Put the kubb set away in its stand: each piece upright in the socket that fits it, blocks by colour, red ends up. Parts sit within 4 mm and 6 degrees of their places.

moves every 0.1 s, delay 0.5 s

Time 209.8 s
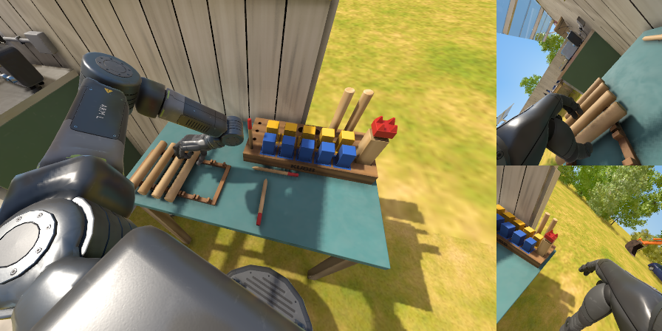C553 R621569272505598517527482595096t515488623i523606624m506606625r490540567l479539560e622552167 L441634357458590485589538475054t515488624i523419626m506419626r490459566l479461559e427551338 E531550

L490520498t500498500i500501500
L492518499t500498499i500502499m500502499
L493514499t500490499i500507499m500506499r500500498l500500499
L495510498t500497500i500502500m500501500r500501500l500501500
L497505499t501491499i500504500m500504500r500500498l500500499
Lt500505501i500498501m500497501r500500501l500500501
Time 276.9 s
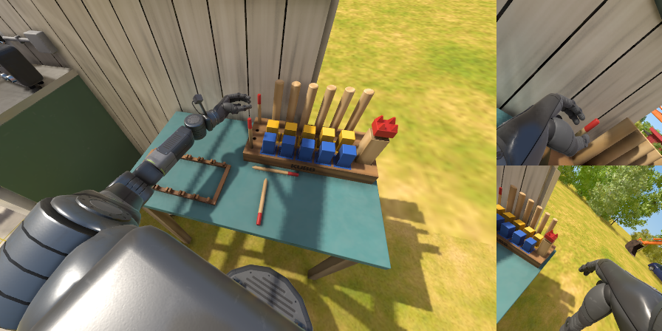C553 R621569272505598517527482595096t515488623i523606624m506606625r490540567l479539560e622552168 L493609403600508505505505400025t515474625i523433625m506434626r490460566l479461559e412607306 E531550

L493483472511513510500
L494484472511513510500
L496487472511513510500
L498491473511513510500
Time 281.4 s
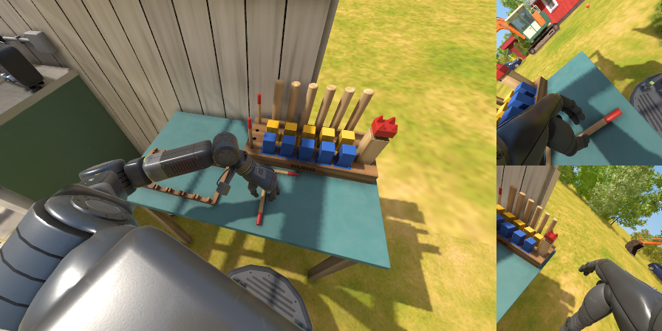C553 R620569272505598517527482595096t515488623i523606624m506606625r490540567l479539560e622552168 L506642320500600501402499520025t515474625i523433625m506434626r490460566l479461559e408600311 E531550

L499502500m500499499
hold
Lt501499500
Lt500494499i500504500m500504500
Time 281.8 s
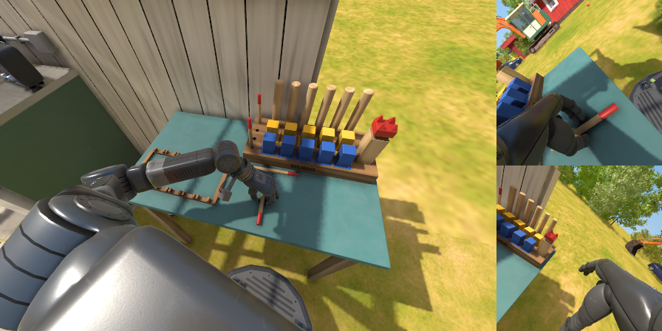C553 R620569272505598517527482595096t515488623i523606624m506606625r490540567l479539560e622552168 L506648320500600501402500520025t515474625i523433625m506434626r490460566l479461559e408601309 E531550

Lt500494500
Li500504500
Lt500494500i500504500m500504500
Lt501493499i500504500m500504500
Lt501492499i500504500m500504500
Lt501492499i500504500m500504500
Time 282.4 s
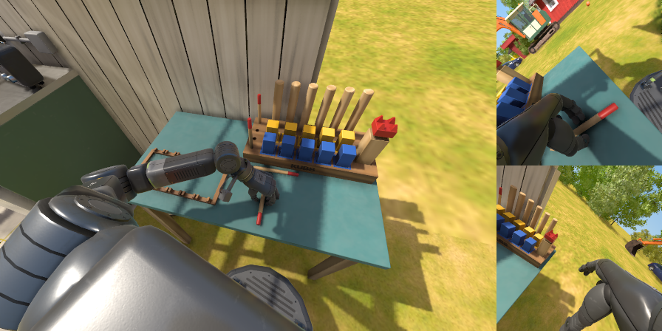C553 R621569272505598517527482595096t515488623i523606624m506606625r490540567l479539560e622552168 L506648320499600501402499520023t515473625i523435625m506435625r490460566l479461559e408601310 E531550

Li500505500m500504500
Lt500498499i500501500m500502500
L500502500t500494498i500502499m500501499r500500499
Lt501489497i499503498m500503498r500500497l500499498
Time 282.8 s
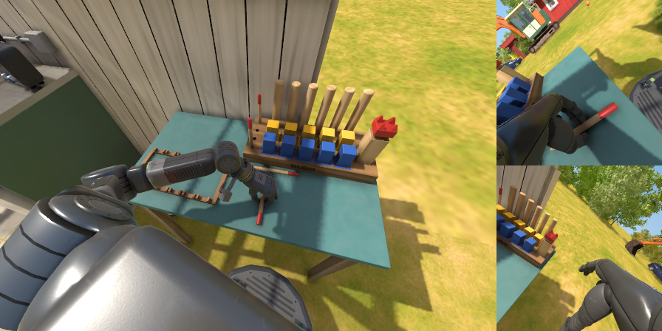C553 R621569272505598517527482595096t515488623i523606624m506606625r490540567l479539560e622552168 L506648320499600501402499520015t515470625i523440625m506440625r490460566l479461559e409601310 E531550

Lt501485496i499505498m500504498l501500497
Lt501486496r500500497l501500497
Lm500505498r500500497l501499498
L500494500r500500497l500500498
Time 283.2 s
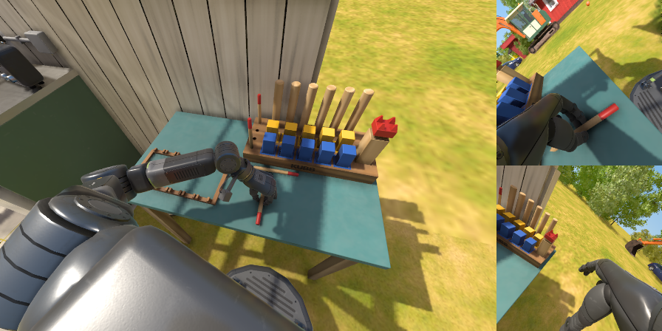C553 R621569272505598517527482595096t515488623i523606624m506606625r490540567l479539560e622552168 L506648320500600501402499520011t515468625i524442626m506442626r490460566l479461559e408601310 E531550

L500481500r500500497l500500498
L500467501498497497500r500500497l500500498
L499457502494493494500
L497453502491490491500r500499498l500499498
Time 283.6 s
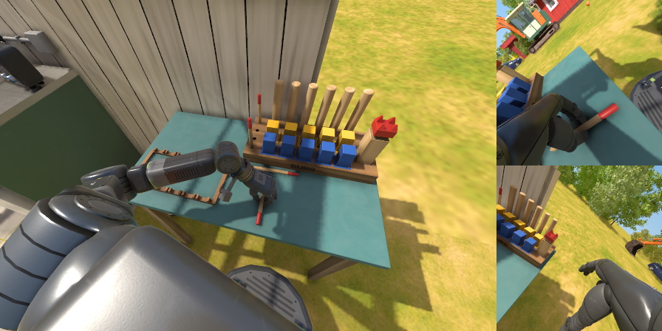C553 R621568272505598517527482595096t515488623i523606624m506606625r490540567l479539560e622552168 L506648320500600501402499520009t515466624i524442625m506442625r490460563l479461556e409601309 E531550

L497452501489489490500
L498454501488488490500
L498454502488488489500r499499498l500499499
L498455502489488489500
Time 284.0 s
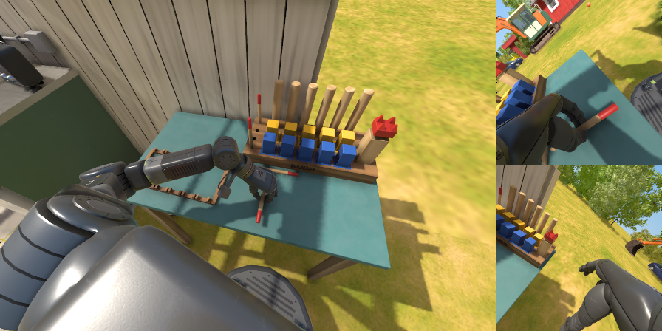C553 R620569272505598517527482595096t515488623i523606624m506606625r490540567l479539560e621552168 L506639320502600499402502517009t515466624i524442625m507442625r490460559l479460554e406598311 E531550

L498455501489487489500
L498456503488487489500t502488496r500498499l500499499
L497459506488488490500
L496463511489488490500
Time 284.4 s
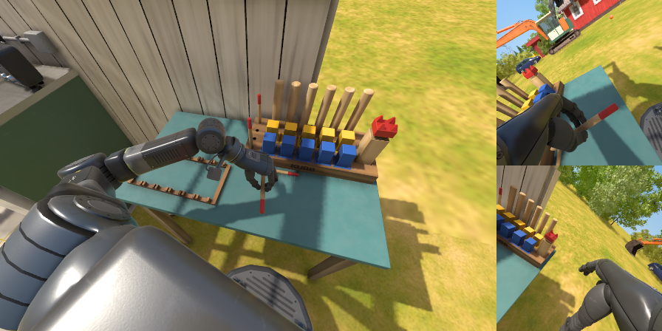C553 R621568272505598517527482595096t515488623i523606624m506606625r490540567l479539560e622552168 L506620320517597485402517500009t515466624i524442625m507442625r490459558l479459552e400590311 E531550

L496467516489488489500
L495473523489488489500
L495478529488488489500
L494483535488487490500
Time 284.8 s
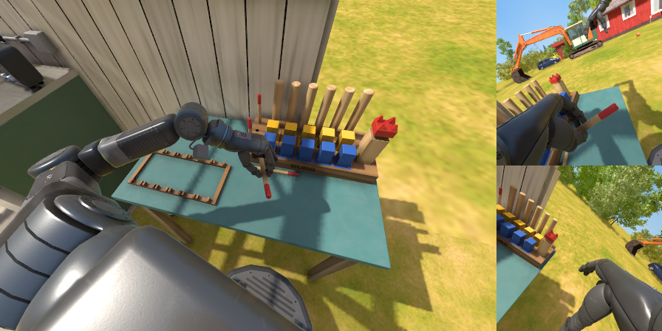C553 R621569272505598517527482595096t515488623i523606624m506606625r490540567l479539560e622552168 L506601321536590475407531478008t515466624i524442625m507442625r490458556l478458551e393582309 E531550

L493487540489487490500
L493490543489488489500
L493491545489488489500
L493491545489487489500
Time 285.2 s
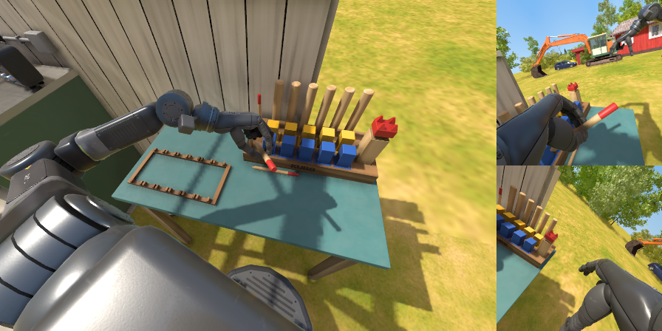C553 R621568272505598517527482595096t515488623i523606624m506606625r490540567l479539560e622552168 L505588328553579469418539458008t515466624i524442625m507442625r490457556l478458551e389578306 E531550

L493491545489487490500
L493492543489487490500
L493492543489487490500t501489497i499506498m499506497
L494496541489487489500
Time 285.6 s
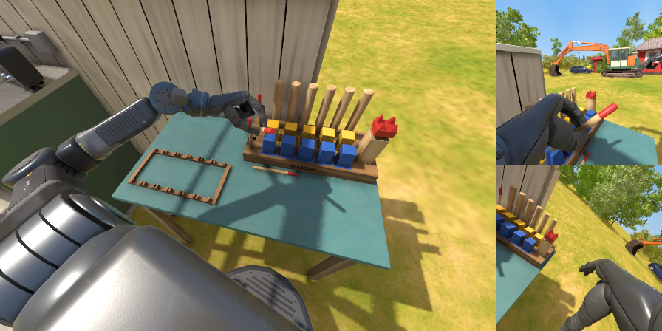C553 R621568272505598517527482595096t515488623i523606624m506606625r490540567l479539560e622552168 L503582344570564468433541438008t515466624i524442625m507442625r490457556l478458551e391584305 E531550

L495501539489487489500
L497509535489488490500
L499515532489487490500
L501523527489487490500
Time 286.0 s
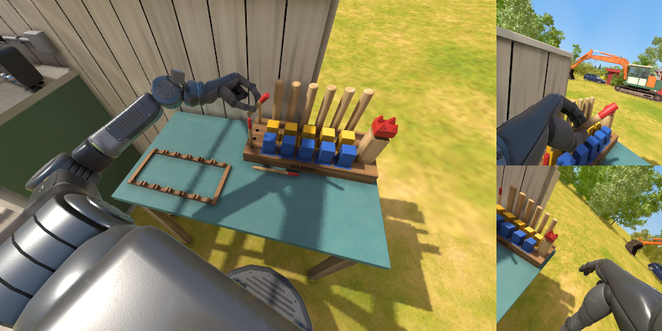C553 R621568272505598517527482595096t515488623i523606624m506606625r490540567l479539560e622552168 L500578363583548473452538421008t515466624i524442625m507442625r490457556l478458551e395589306 E531550

L502530524489487489500
L503536521489487489500
L504540520489487489500
L505541518489488490500
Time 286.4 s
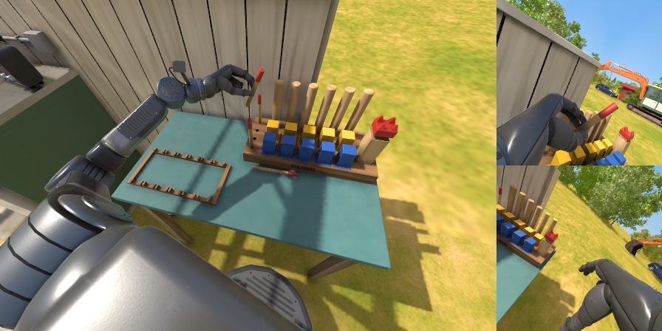C553 R621568272505598517527482595096t515488623i523606624m506606625r490540567l479539560e622552168 L499579379593531482472530409009t515466624i524442625m506442625r490457556l478458551e400594308 E531550

L505541518489488490500
L504539515491489492500
L503536511493492494500
L502526506496495497500
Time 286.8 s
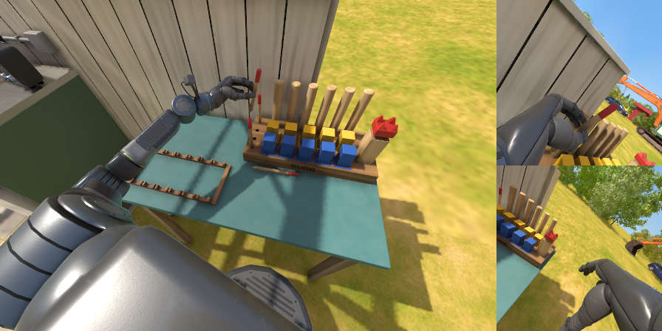C553 R621569272505598517527482595096t515488623i523606624m506606625r490540567l479539560e622552168 L500591389599514496494517402009t515466624i524442625m506442625r490457556l478458551e407604305 E531550

L501512502
hold
L499499500
hold
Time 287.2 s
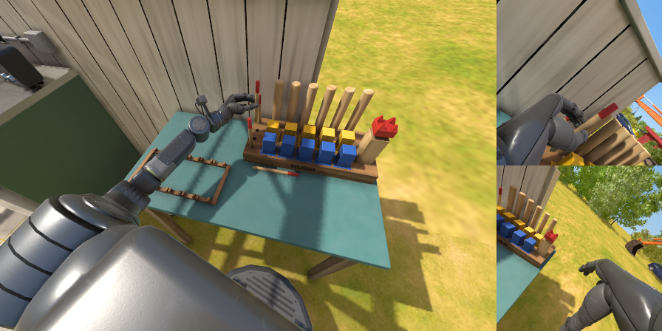C553 R620569272505598517527482595096t515488623i523606624m506606625r490540567l479539560e622552168 L502607396599502510510503401009t515466624i524442625m506442625r490457556l478458551e418615300 E531550

L500500500
L500503501502500498500
L500506502503500497500
L501510501502500497500
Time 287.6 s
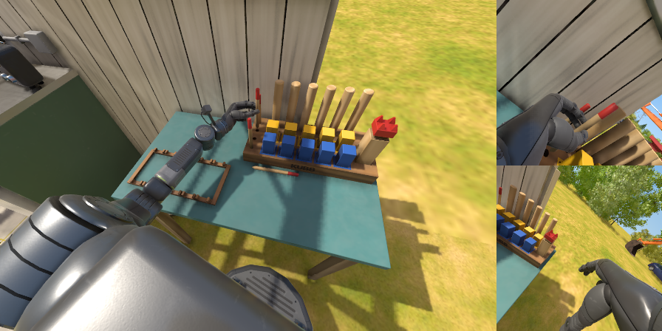C553 R620569272505598517527482595096t515488623i523606624m506606625r490540567l479539560e622552168 L503612397599500513513500401009t515466624i524442625m506442625r490457556l478458551e421617299 E531550

L501509500
L500510500
L499509500
L499510500500500501500
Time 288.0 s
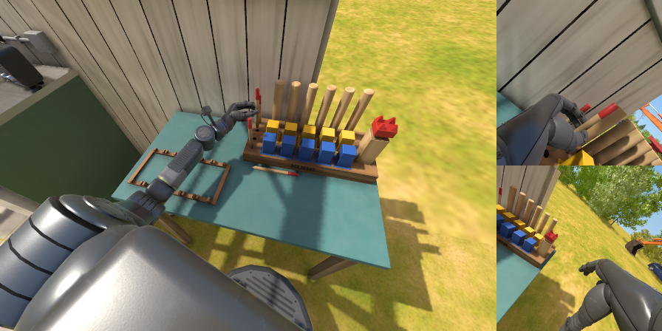C553 R621569272505598517527482595096t515488623i523606624m506606625r490540567l479539560e622552168 L503614398599498513513502401009t515466624i524442625m506442625r490457556l478458551e426621297 E531550

L499510500500500502500
L498511500499500503500
L497511500499500504500
L498510500
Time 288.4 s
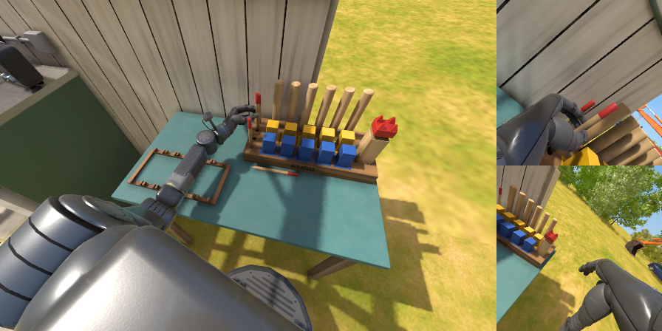C553 R620569272505598517527482595096t515488623i523606624m506606625r490540567l479539560e622552168 L503618398599497513513503401008t515466624i524442625m506442625r490457556l478458551e431623295 E531550

L499509500
L500507500
L500505501
L500502501501500497500
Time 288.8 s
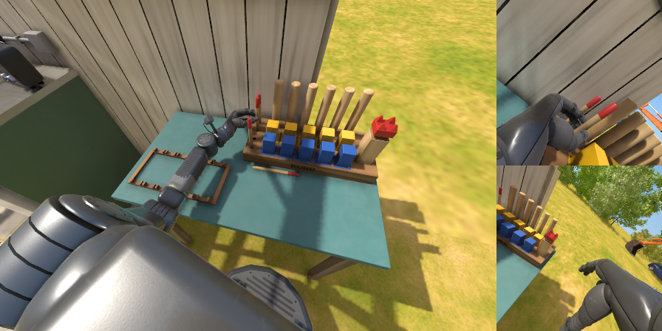C553 R620569272505598517527482595096t515488623i523606624m506606625r490540567l479539560e621552168 L502623397599501513513502401008t515466624i524442625m506442625r490457556l478458551e431624294 E531550

L499502500501500495500
hold
L500501500500500498500
hold
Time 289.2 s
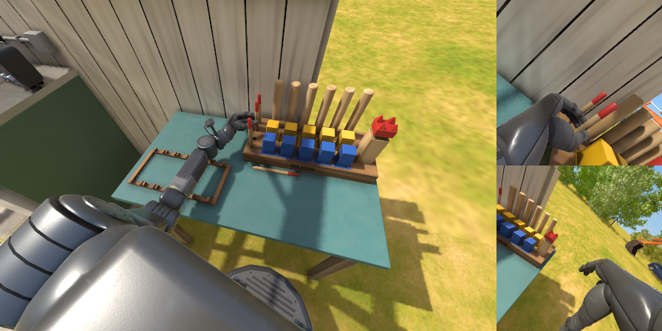C553 R620569272505598517527482595096t515488623i523606624m506606625r490540567l479539560e621552168 L502626398599501513513503401008t515466624i524442625m506442625r490457556l478458551e433624294 E531550

hold
hold
Lt500494499i499503499m500502499
Lt499500500i500501500m500501500
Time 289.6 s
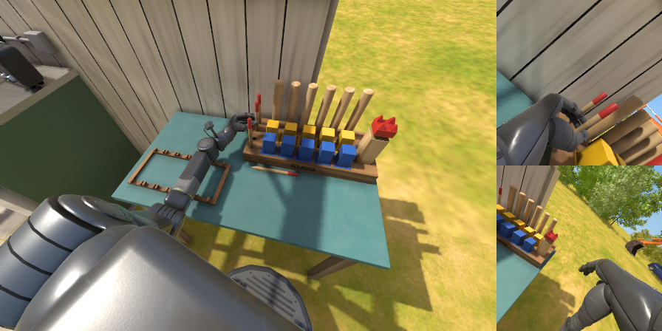C553 R620569272505598517527482595096t515488623i523606624m506606625r490540567l479539560e621552168 L502626398599496513513503401008t516466625i524442625m506442625r490457556l478458551e437626293 E531550

Lt500501500i500499500m500499500
Lt500501500i500498500m500498500
Lt500502500i500497500m500497500
Lt500505500i500494500m500494500r500502502l500501502
Lt500510499i500489500m500489500r500501504l500501503
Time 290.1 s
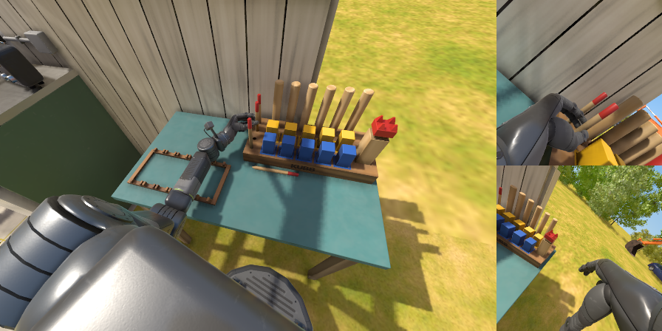C553 R620569272505598517527482595096t515488623i523606624m506606625r490540567l479539560e621552168 L502626398599496513513503401010t516467625i524442625m506442625r490457556l478458551e437626293 E531550

Lt500514499i500485500m500485500r500502507l501502506
Lt500517500i500483500m500482501l500501503
Lt499518500i500482500m500482500r500500504l501502503
Lt500518500i500482500m500482500r500500502l501501503
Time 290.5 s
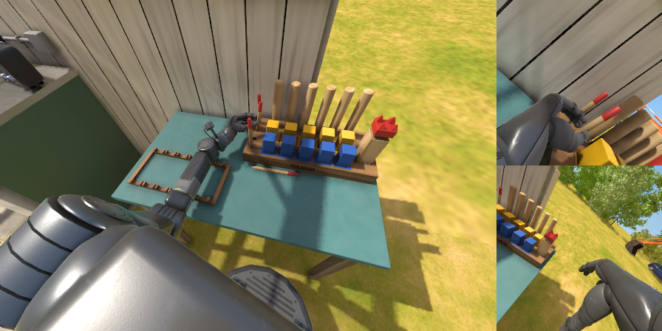C553 R620569272505598517527482595096t515488623i523606624m506606625r490540567l479539560e621552168 L502626397599496513513503401015t516469625i524439625m506439625r490457556l478458551e437626293 E531550

Lt500518500i500483500m500482500r500500502l501501503
Lt500518499i500483499m500482500r500500502
Lt500513499i500487499m500487500r500500502l500500501
Li500493499r500501501l500500501
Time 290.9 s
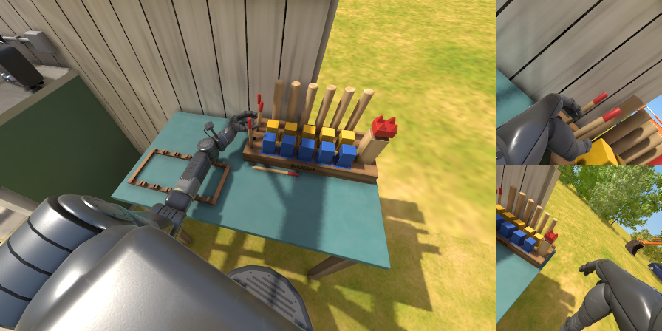C553 R620569272505598517527482595096t515488623i523606624m506606625r490540567l479539560e621552168 L502626397599496513513503401054t515488625i524419625m506418625r490459563l478460556e437626293 E531550

hold
hold
hold
hold
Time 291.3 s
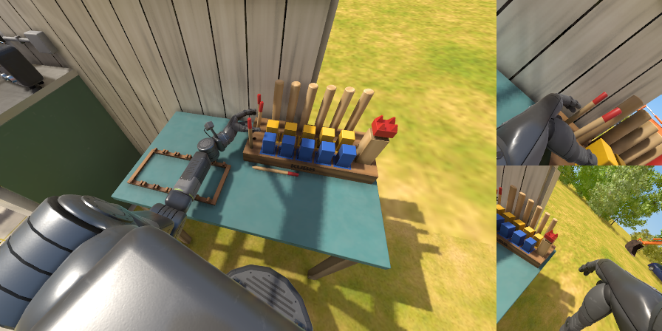C553 R620569272505598517527482595096t515488623i523606624m506606625r490540567l479539560e621552168 L502626397599496513513503401096t515510624i524396625m506396625r490459565l479461559e437626293 E531550

hold
L493497500
L482492498e481496498
L474481497500500503500
L474469497500501507500
L482459497501502511500
L493457496501503514500e439454522
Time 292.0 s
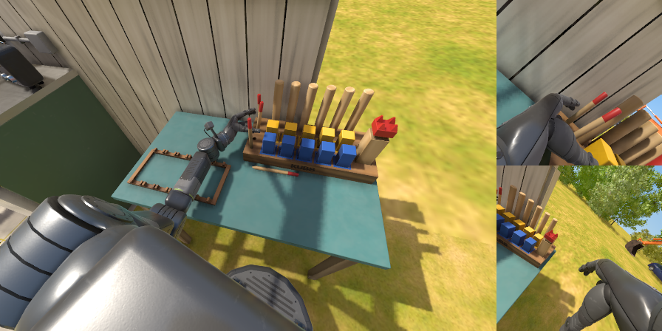C553 R620569272505598517527482595096t515488623i523606624m506606625r490540567l479539560e621552168 L502626397599496513513503401096t515512623i524394624m506394625r490460566l479461560e437626293 E531550

L501459494500503515500e445444526
L505463490500503513500e459449521
L507467486500502512500e476468511
L508471483500502512500
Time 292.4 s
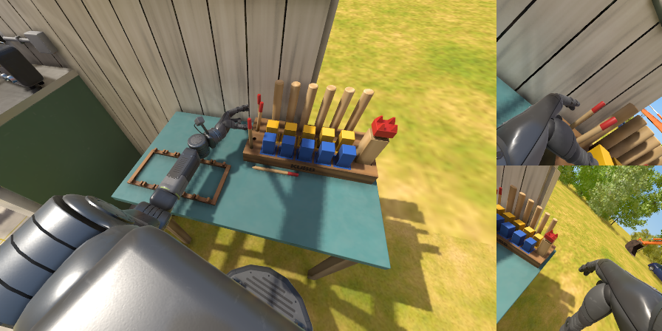C553 R621569272505598517527482595096t515488623i523606624m506606625r490540567l479539560e622552168 L493617397599502513512504401096t515512623i524394624m506394625r490460566l479461560e418618295 E531550

L510468478500502514500
L512463472500503517500
L515463467501503518500
L516467465501503519500
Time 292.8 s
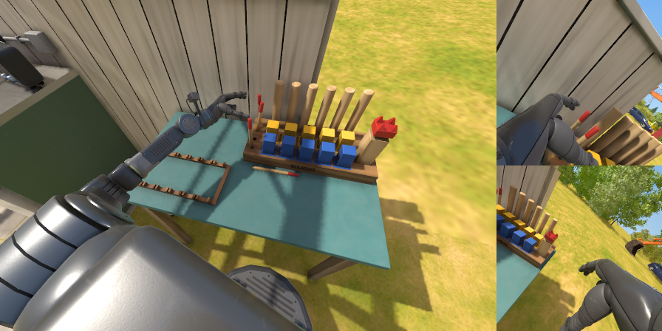C553 R621569272505598517527482595096t515488623i523606624m506606625r490540567l479539560e622552168 L493602393597522509507507400096t515512623i524394624m506394625r490460566l479461560e401599303 E531550

L517476464501503519500
L517483463501503519500
L518494462500503519500
L518502461500503519500
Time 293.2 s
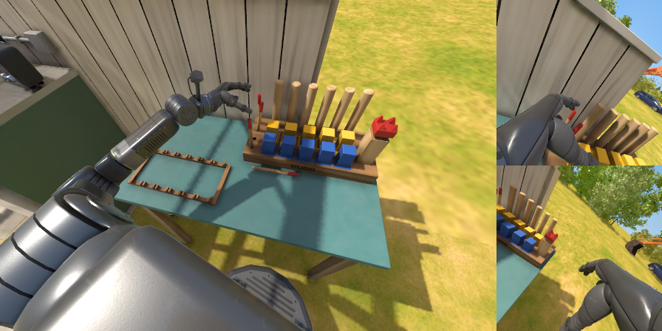C553 R621569272505598517527482595096t515488623i523606624m506606625r490540567l479539560e622552168 L497589383590543506502508400096t515512623i524394624m506394625r490460566l479461560e399595306 E531550

L518512461500504519500
L518520462500504519500
L517528466500503519500
L516532470500503519500
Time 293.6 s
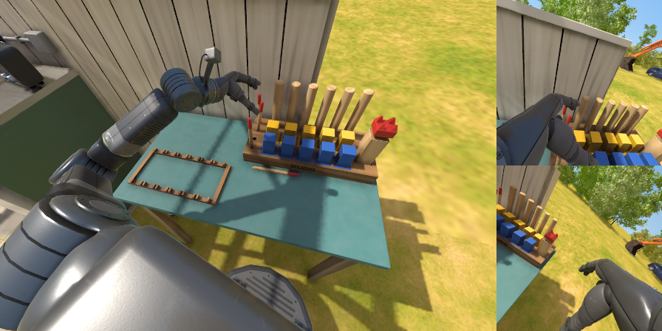C553 R621569272505598517527482595096t515488623i523606624m506606625r490540567l479539560e622552168 L504581368576565504496510401096t515512623i524394624m506394625r490460566l479461560e402588314 E531550

L513536476500503519500
L510540482501504519500
L507544489501503519500
L505547494500503519500
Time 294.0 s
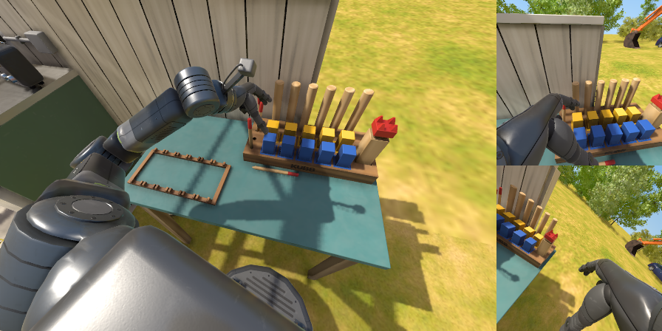C553 R621569272505598517527482595096t515488623i523606624m506606625r490540567l479539560e622552168 L510588351556583501490509401096t515512623i524394624m506394625r490460566l479461560e413590322 E531550

L504549498500503518500
L502549500500503518500e514509499
L501543500500502514500e511507498
L501534500501502510500e507507497
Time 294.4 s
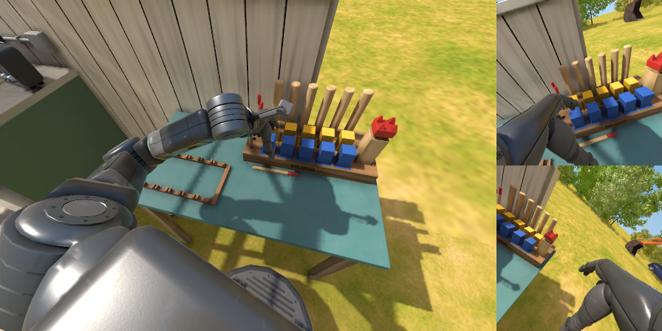C553 R620569272505598517527482595096t515488623i523606624m506606625r490540567l479539560e621552168 L514604342532595500483506402096t515512623i524394624m506394625r490460566l479461560e425595324 E531550

L500521500e504505497
hold
hold
hold
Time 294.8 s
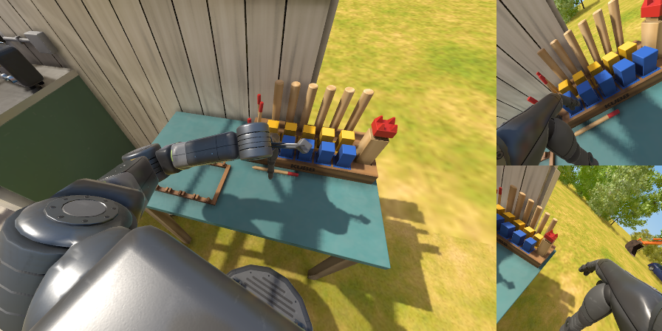C553 R620569272505598517527482595096t515488623i523606624m506606625r490540567l479539560e621552168 L515624341506600500478501402096t515512623i524394624m506394625r490460566l479461560e431599324 E531550

hold
Lt503498501i500498499
Lt529480502i500491496m500493499r500500502l500500501
Lt555450491i502474485m499482496r499493531l500501511
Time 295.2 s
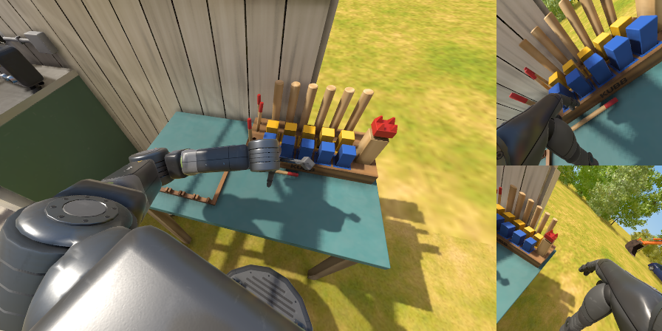C553 R620569272505598517527482595096t515488623i523606624m506606625r490540567l479539560e621552168 L515632341500600501477501403096t515512623i524394624m506394625r490460566l479461560e432601323 E531550

Lt555423471i503466477m499467488r494454554l493481538
Lt522412455i502471477m498462480r494409537l484441539
Lt489430459i501483483r495406503l481420514
Lt478460476i500494493m499481484r495440479l485439491
Lt491489493i501498497m499492494r499486491l495475487
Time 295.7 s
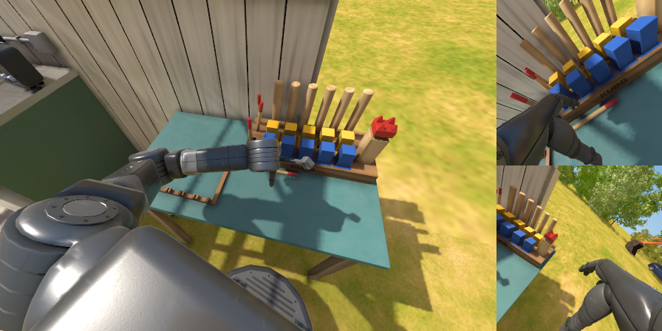C553 R621569272505598517527482595096t515488623i523606624m506606625r490540567l479539560e621552168 L515632341500600501477501403092t545493625i524386621m506386624r489461574l479462562e432601323 E531550

Lt496502505i502506506m500512505r499503502l499493494
Lt493511514i503516513m500566506r502549518l502515509
L500500503500500500500t483516517i502519514m500596471r506592493l511559509
Lt475517513i502520512m501577441r507590455l518580478
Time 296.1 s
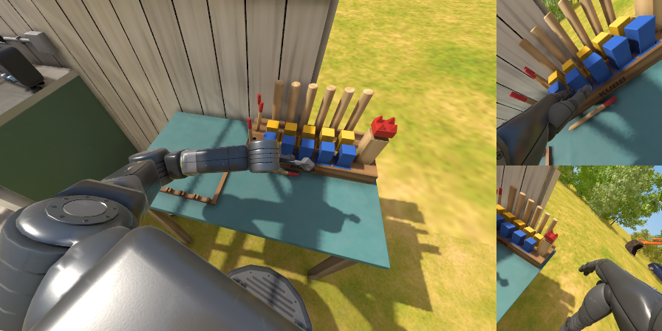C553 R621569272505598517527482595096t515488623i523606624m506606625r490540567l479539560e622552168 L515632340500600500477500403025t564401576i526359600m505362616r484363606l460387595e432601323 E531550

L499499500t479511506i501513506m500532444r505550439l514559454
Lt488506501i501506502l509522460
L499499500i500500499m500499493l503500481
Lt499500499i500498498m500500498r500499496l501499494
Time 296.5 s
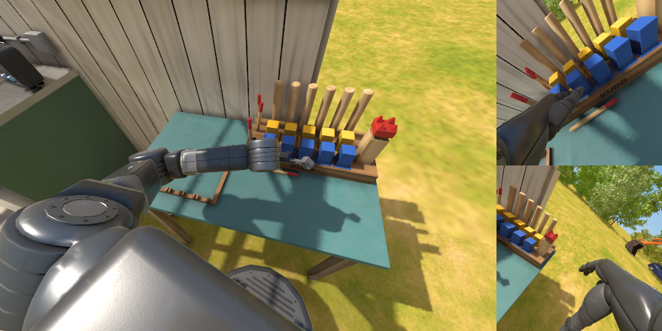C553 R620569272505598517527482595096t515488623i523606624m506606625r490540567l479539560e621552168 L515632341500600500477500403000t554409589i528377615m505428621r485413621l463404602e432601323 E531550

L499505500t500501500i500497498r500499498
L499516500i501497498
L499526500i501496498
L499528500t499501500i501496497
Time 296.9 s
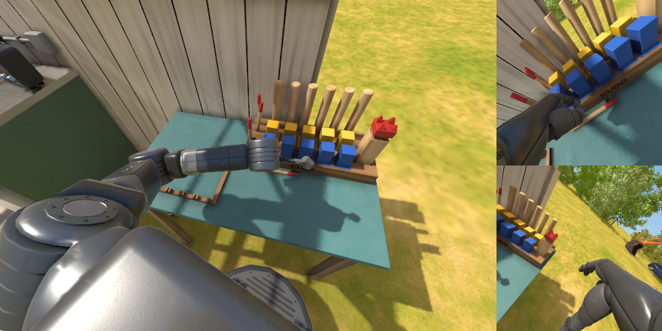C553 R620569272505598517527482595096t515488623i523606624m506606625r490540567l479539560e621552168 L515632341500600500477500403000t533420594i528393624m505460565r490463561l478463558e432601323 E531550

L499526500i500496497
L500520500i500496497
L500515500i500496497
L500511500i501496497
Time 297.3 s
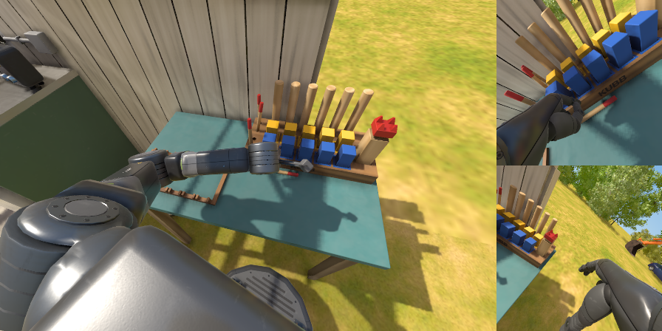C553 R620569272505598517527482595096t515488623i523606624m506606625r490540567l479539560e621552168 L515638341500600500477500403000t533421595i528394624m505460564r490462559l478463555e431602321 E531550

L499508500i501496497
L499505500
L498502498
L497500491
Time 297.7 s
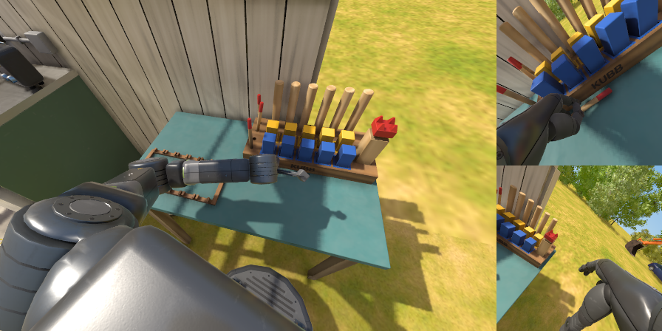C553 R621569272505598517527482595096t515488623i523606624m506606625r490540567l479539560e621552168 L515647341500600500477500403000t532422595i528394624m505460564r490462559l478463555e430605319 E531550

L495500485i500496497e497501498
L495500482i500496497e497501498
L495500482i500496497
L495499482i501497497
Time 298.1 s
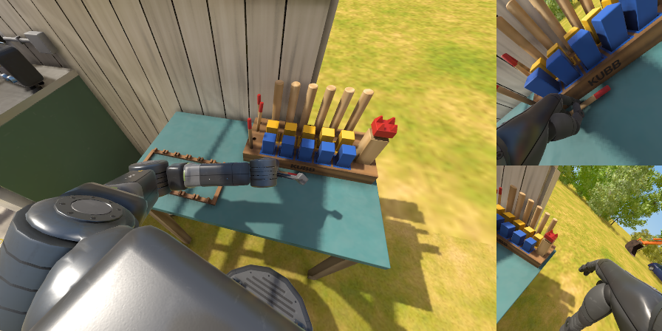C553 R621569272505598517527482595096t515488623i523606624m506606625r490540567l479539560e621552168 L515649341500600500477500403000t532422595i528394624m505460564r490462559l478463555e430606318 E531550

L496499485
hold
L499496498
L499487500i500499500
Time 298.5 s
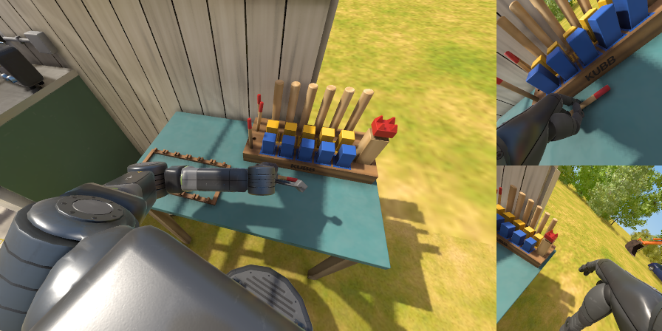C553 R620569272505598517527482595096t515488623i523606624m506606625r490540567l479539560e621552168 L513649334500600501477501403000t532422595i528393624m505460564r490462559l478463555e428607316 E531550

L499473501
L500458501
L500458500e510489513
L499475500
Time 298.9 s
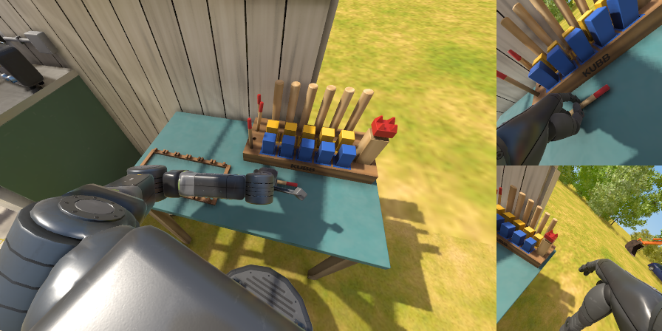C553 R620569272505598517527482595096t515488623i523606624m506606625r490540567l479539560e621552168 L512649330500600500477501403000t532422595i529391621m505460564r490462559l478463555e428608315 E531550

hold
hold
hold
L500500500t500501501
